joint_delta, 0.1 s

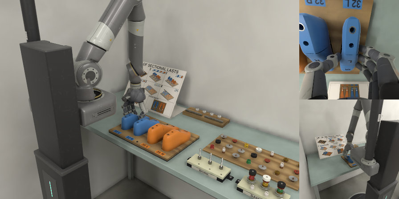R joints 15 31 22 141 -52 14 -43, 395 40 62, 3 3 -100, -1 100 3, 46, tips 0 -34 174, 30 33 177, 0 35 178, -30 32 177. Torso joints 862. Base. Camera -545 -893 709, 69 61 -38, 66 -75 1

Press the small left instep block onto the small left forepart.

R500501503499501508495485t500521494i500488498m500487497r500489498 T499 B500500500
